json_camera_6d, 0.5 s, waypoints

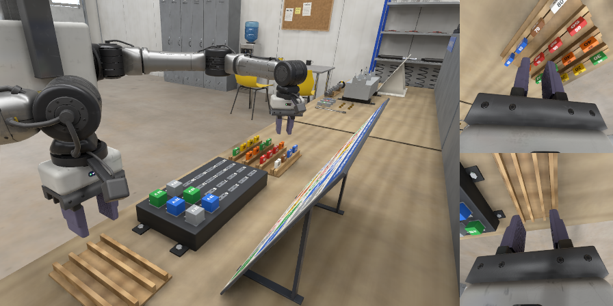R -210 99 435, -3 91 41, -55 33 -77, 40. L 171 -76 896, -3 91 41, -100 -4 0, 22. Base. Camera 409, 3 -91 -41
{"right": {"position": [-0.210, 0.099, 0.435], "rotation": [0.837, 0.251, -0.486, -0.546, 0.328, -0.771], "gripper": 0.040}, "left": {"position": [0.171, -0.076, 0.896], "rotation": [-0.013, 0.409, -0.912, -0.999, -0.037, -0.002], "gripper": 0.022}, "base": [0.000, 0.000, 0.000]}

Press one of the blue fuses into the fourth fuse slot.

{"right": {"position": [-0.210, 0.099, 0.434], "rotation": [0.837, 0.251, -0.486, -0.546, 0.327, -0.771], "gripper": 0.040}, "left": {"position": [0.199, -0.035, 0.922], "rotation": [-0.518, 0.334, -0.788, -0.855, -0.238, 0.461], "gripper": 0.022}, "base": [0.000, 0.000, 0.000]}
